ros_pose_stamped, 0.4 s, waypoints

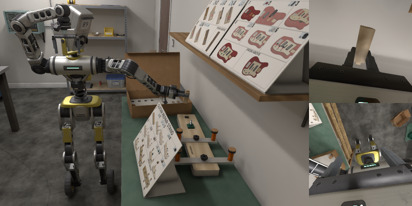R 278 22 512, 0 0 -100, 0 -100 0, 110. L 225 748 216, 21 97 -11, -97 22 13, 29. Base. Camera 1557 332 783, -90 13 -42, 13 99 4
right_pose: {position: {x: 0.2784, y: 0.0217, z: 0.5120}, orientation: {x: -1.000, y: 0.001, z: 0.000, w: 0.000}}
right_gripper: {position: 0.1100}
left_pose: {position: {x: 0.2248, y: 0.7482, z: 0.2165}, orientation: {x: -0.429, y: 0.609, z: 0.452, w: 0.491}}
left_gripper: {position: 0.0288}
base: {forward: 0.0000, left: 0.0000, turn_left: 0.000}

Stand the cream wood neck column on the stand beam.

right_pose: {position: {x: 0.2784, y: 0.0216, z: 0.5120}, orientation: {x: -1.000, y: 0.001, z: 0.000, w: 0.000}}
left_pose: {position: {x: 0.2363, y: 0.7613, z: 0.1239}, orientation: {x: -0.480, y: 0.518, z: 0.481, w: 0.520}}
left_gripper: {position: 0.0000}
base: {forward: 0.0003, left: 0.0000, turn_left: 0.000}
